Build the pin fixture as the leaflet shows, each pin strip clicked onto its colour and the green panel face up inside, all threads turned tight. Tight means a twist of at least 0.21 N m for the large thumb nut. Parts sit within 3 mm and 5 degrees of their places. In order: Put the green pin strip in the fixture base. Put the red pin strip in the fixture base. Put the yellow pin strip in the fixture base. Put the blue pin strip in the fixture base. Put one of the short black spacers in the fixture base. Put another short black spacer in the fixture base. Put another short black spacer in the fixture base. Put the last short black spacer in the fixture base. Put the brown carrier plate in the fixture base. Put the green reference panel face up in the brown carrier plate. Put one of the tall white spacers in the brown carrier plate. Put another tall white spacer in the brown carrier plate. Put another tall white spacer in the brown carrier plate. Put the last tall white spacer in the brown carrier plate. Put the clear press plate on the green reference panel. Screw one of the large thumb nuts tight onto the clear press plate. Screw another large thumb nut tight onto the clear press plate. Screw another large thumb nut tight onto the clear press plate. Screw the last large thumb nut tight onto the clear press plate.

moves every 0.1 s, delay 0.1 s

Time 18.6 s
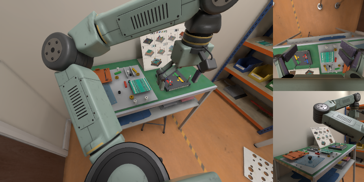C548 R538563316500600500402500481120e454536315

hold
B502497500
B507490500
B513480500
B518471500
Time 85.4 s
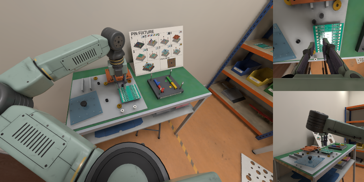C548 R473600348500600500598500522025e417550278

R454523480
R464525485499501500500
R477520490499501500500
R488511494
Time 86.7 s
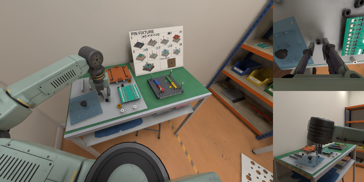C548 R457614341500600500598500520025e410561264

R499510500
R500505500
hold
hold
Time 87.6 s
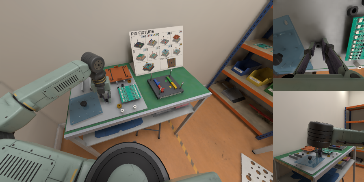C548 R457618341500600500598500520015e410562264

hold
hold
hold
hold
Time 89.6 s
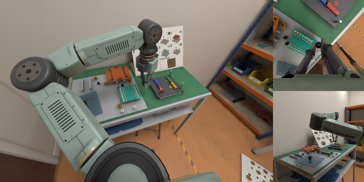C548 R519592348499600499573500431014e441547311

R543502505500519499500
R530506503501513499500
R518508502501508499500
R508509501
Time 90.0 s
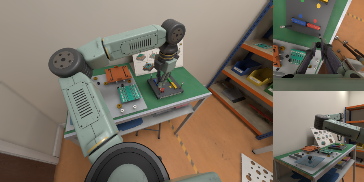C548 R535593350499600500553500416014e452548320

R502507501
hold
hold
hold
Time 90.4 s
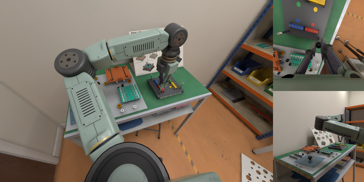C548 R536596350500600500552500415014e452549320

R500501500500500500507
R499503500
R499505500
R500507500
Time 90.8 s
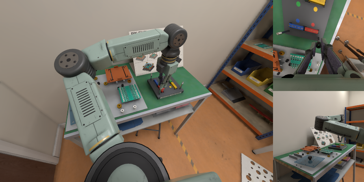C548 R536597350500600500552500415015e452550320

R500510500
R500513500
R500515500
R500514500
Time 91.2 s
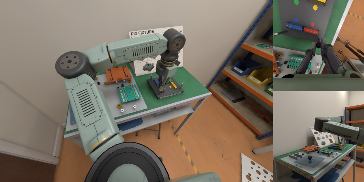C548 R536601350500600500552500415015e451552321

R500509500
hold
R500500500
hold
R500501500
R500505500
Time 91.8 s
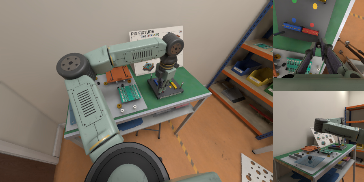C548 R536604350500600500552500415015e451553321

R500509500
R500512500
R500513500
R500513500
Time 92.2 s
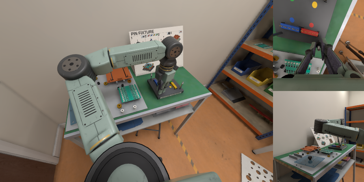C548 R536608350500600500552500415015e450555321

R500512500
R500511500
R500509500
R500505500
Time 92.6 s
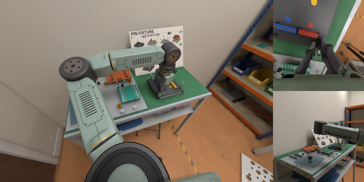C548 R536613350500600500552500415015e450557322

hold
hold
R500500500500500500510
R500498500
R500488500
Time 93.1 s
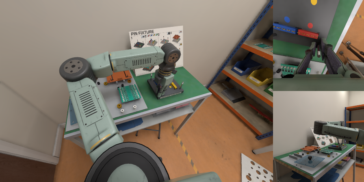C548 R536613350500600500552500415019e450557322

R500477500
R500465500
R500458500
R497456501
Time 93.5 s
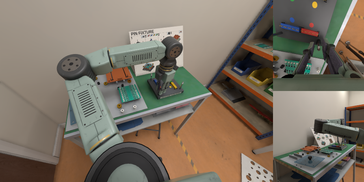C548 R536602350500600500552500415025e451551320

R493461502500501500500
R483472505
R473484508500502500500e485501490
R461495511499503500500
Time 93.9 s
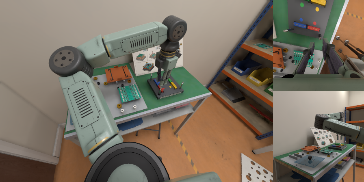C548 R531588352500600501551500414025e448547317

R451499513499504500500
R445500515500504500500e469502474
R442500516500504501500e471495470
R442500516500504501500e475498473
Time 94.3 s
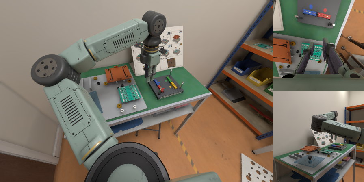C548 R511587357501600500546500411025e436548307

R443500516500505501500
R443501515500505500500e480500476
R443501515500504500500e484493475
R442500515501504501500
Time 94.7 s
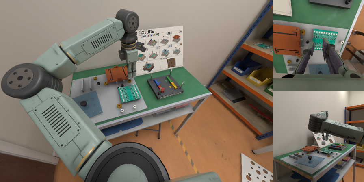C548 R487588363501600499540499409025e428548297

R442503516501504501500
R443510516500504501500
R443518516500504501500
R443528516500505501500
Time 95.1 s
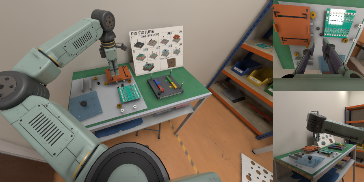C548 R463590370500600499535499406025e423552291

R445536515501504500500
R452537513501504500500
R460534511501503501500
R473526508
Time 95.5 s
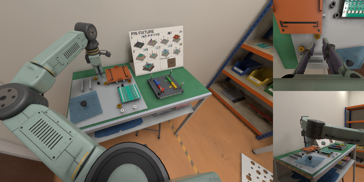C548 R441604376501600500529499404025e420560289

R484516506500501501500
R494508503
R499502501
hold
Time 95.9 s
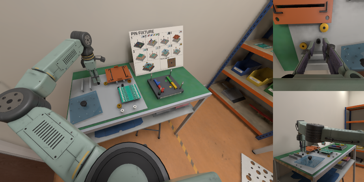C548 R435610378500600499528499404025e419562290

hold
R500503500
R500508500
R500514500
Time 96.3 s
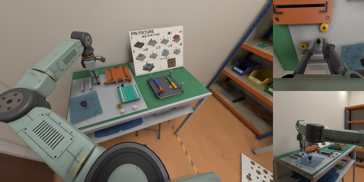C548 R435610378500600500528500404025e419563290

R500518500
R500516500
R500511500
R500505500
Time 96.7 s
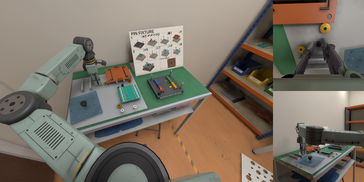C548 R435617377500600500528500404025e419566289

hold
hold
R500500500500500500475
hold
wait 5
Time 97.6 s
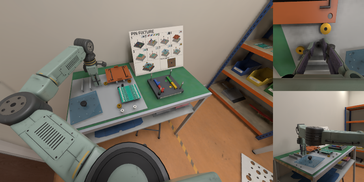C548 R435617377500600500528500404022e418566289

hold
hold
hold
hold
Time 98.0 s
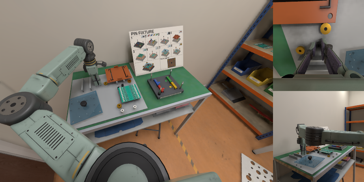C548 R435617377500600500528500404015e418566289

hold
R501499500
R501494500
R501486500
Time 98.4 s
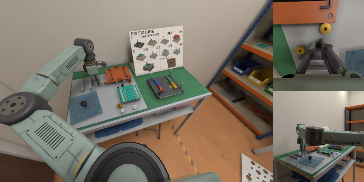C548 R435617377500600500528500404014e419566289

R504473500
R510463499
R521457497
R532456496e509471503
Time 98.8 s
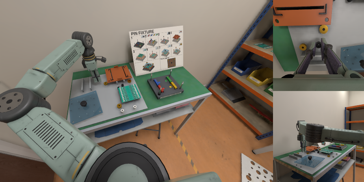C548 R438605377500600500528500404014e420559290

R545464495500500500500e512467505
R554474494e513473508
R558488493
R560496493
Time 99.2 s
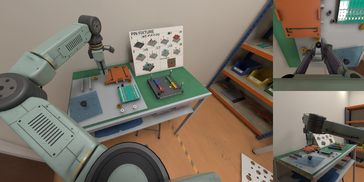C548 R457592375499600500528500404014e425548293

R559501493
R559501494
R558500494
R560500493e519500523
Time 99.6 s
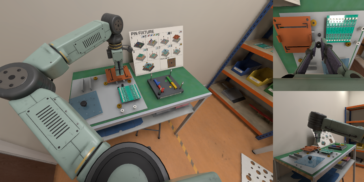C548 R482592372499600500528500404014e431546301

R560500493e521502525
R559500493
R559500493
R560500493
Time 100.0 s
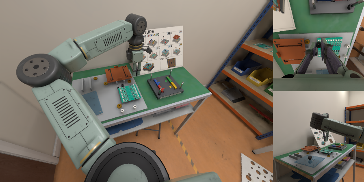C548 R506592369499600500528500404014e441545311

R561500493
R559500493
R559500493
R558500494
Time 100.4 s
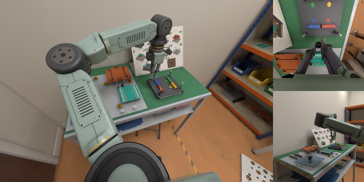C548 R531592366499600500528500404014e457543321

R560500493
R559500493
R555500493
R550501494
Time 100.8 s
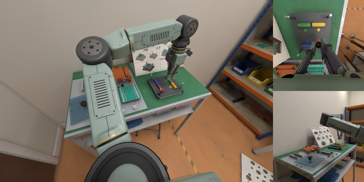C548 R555592364499600500528500404014e476542328

R540504495
R529507497
R516508498
R507506500
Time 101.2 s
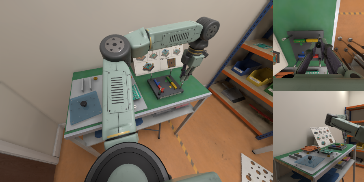C548 R570594362499600500528500404014e486543331

R502504500
hold
hold
hold
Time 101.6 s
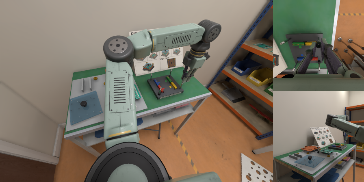C548 R571596362500600500528500404014e487543331

R499501500500500500507
R499503500
R499505500
R500507500
R500510500
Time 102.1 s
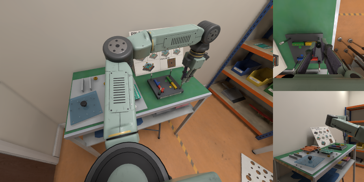C548 R571597362500600500528500404015e486544331

R500513500
R500515500
R500514500
R500509500
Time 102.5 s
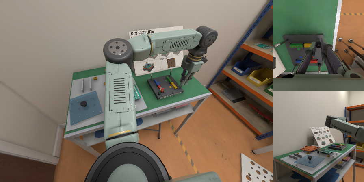C548 R571602362500600500528500404015e486547332

hold
R500500500
hold
R500501500
R500505500
R500509500
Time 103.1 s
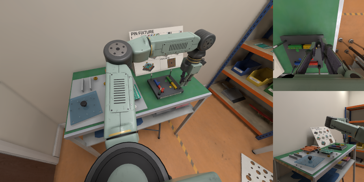C548 R571604362500600500528500404015e486547332

R500512500
R500513500
R500513500
R500513500
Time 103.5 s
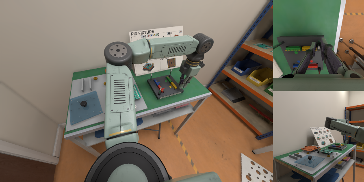C548 R571609362500600500528500404015e485550333

R500511500
R500509500
hold
R500502500
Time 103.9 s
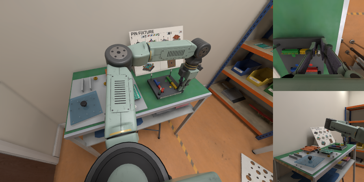C548 R571613362500600500528500404015e485551333

hold
hold
R500500500500500500510
R500497500
R500487500
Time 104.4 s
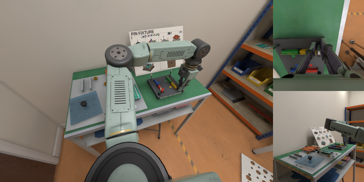C548 R571613362500600500528500404019e485551333

R500475500
R500462500
R500455500
R498455500
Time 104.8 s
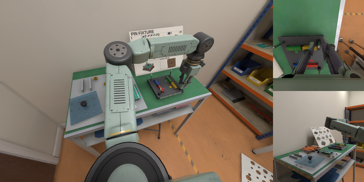C548 R571602362500600500528500404025e486545331

R495461501500498500500
R485475502500493500500
R474487503500488500500
R459497504499483500500
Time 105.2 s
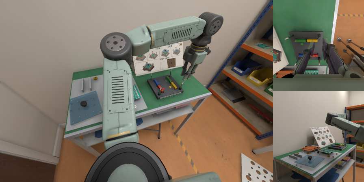C548 R567588362500600500534500406025e482539328

R449499506499479500500e458508492
R442500507500476500500e454511490
R439501508500474500500
R439500507500473501500
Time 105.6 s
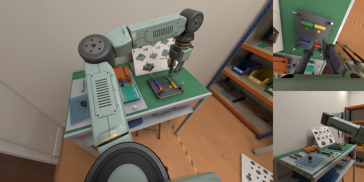C548 R546587365501600501561500421025e463541323

R438500506499473501500
R437500507499473500500
R438501508500474500500
R439505507500474501500
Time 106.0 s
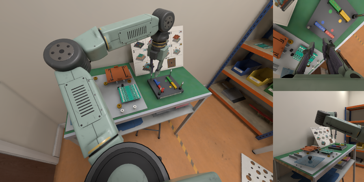C548 R520587367501600500586499449025e446540312

R438512507499473501500
R439523507499474500500
R441532507500475500500
R448536506500478501500
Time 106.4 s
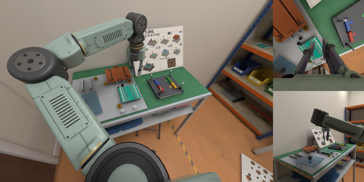C548 R495594370501600500599499485025e434543302

R456535505500481501500
R471525503500487500500
R482517502500492500500
R492507501
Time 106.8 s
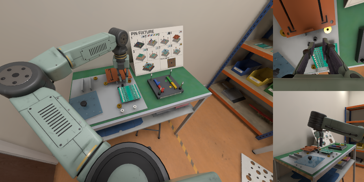C548 R479607372501600500600499509025e428548297

R498502501
hold
hold
R500504500
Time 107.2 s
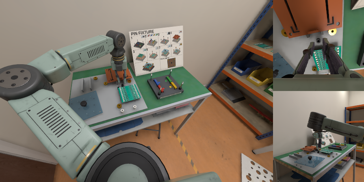C548 R477608372500600500599500511025e428548297

R500510500
R500518500500499500500
R500522500
R500519499
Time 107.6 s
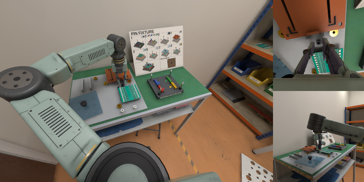C548 R477614372500600499599500511025e427550297

R500514500
R500507500
hold
hold
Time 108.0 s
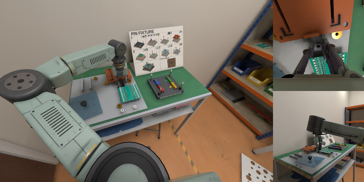C548 R477618372500600500599500511025e427552298

hold
R500500500500500500475
hold
hold
hold
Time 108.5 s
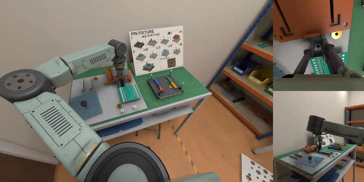C548 R477618372500600500599500511015e427552298

hold
hold
hold
hold
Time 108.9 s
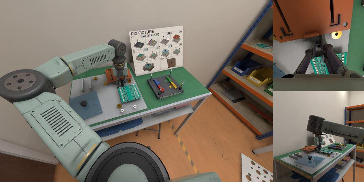C548 R477618372500600500599500511015e427552298

R500499500
R500493500
R500484500
R500470500
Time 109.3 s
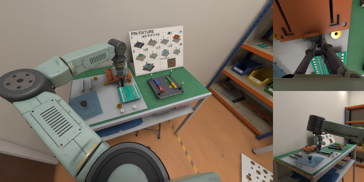C548 R478615372500600500599500511014e427551297

R502460500500501500500
R509454502500502500500
R519455505500503500500
R532466508500506501500
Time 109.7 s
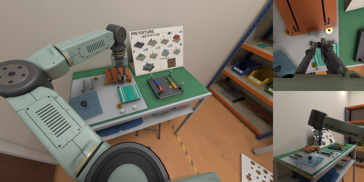C548 R481597373500600500600500509014e431543298

R544477511500508501500
R554490514500510500500
R559497515500511500500
R562500516500511500500
